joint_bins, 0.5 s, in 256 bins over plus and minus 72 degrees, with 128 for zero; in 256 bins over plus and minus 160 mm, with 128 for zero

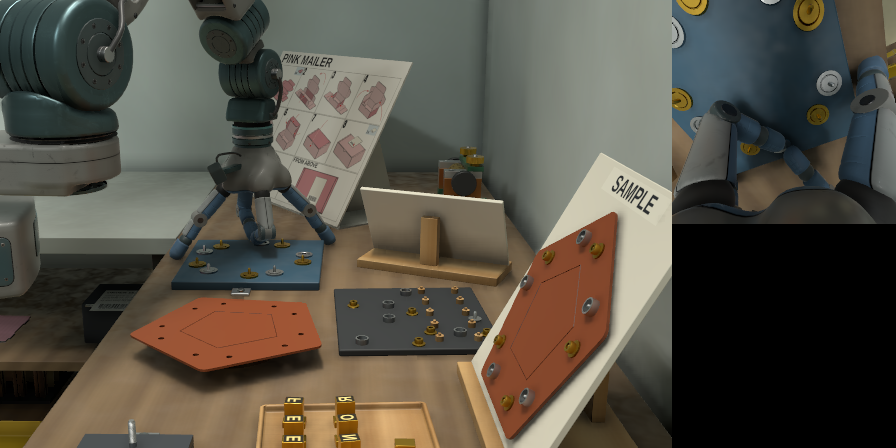R joints 31 -69 39 109 0 31 -45, 495 149 3, 0 0 -100, 11 99 0, 6, tips 0 -12 128, 116 0 144, 0 13 128, -115 0 145. Torso joints 580. Base. Camera 81 -976 358, 42 87 -26, 90 -44 0

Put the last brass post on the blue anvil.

127 130 125 128 128 130 139 4 128 128 128 126 128 129 128 128 128 127 128 127 128 128 128 128
